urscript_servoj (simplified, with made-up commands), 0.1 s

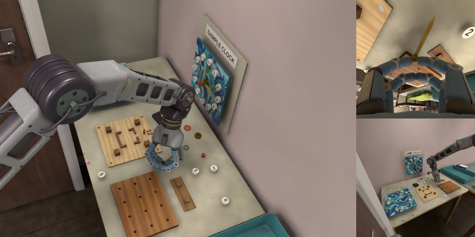R joints -17 53 74 -11 74 66, 881 135 853, -28 -29 -92, 72 -69 0, 8, tips 18 -13 131, 18 11 131, -18 6 130, -18 -6 130. Torso joints 371. Base. Camera 630 -411 1723, 32 60 -73, 91 -40 7
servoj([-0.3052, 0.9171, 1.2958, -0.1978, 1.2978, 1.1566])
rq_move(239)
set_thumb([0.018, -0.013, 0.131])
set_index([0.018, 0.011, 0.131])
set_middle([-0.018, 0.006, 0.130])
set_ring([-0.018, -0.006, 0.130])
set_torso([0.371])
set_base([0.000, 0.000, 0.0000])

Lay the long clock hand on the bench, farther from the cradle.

servoj([-0.2085, 0.9982, 1.1218, -0.1875, 1.3917, 1.1523])
rq_move(255)
set_thumb([0.018, -0.010, 0.130])
set_index([0.018, 0.006, 0.129])
set_middle([-0.018, 0.002, 0.128])
set_ring([-0.018, -0.002, 0.128])
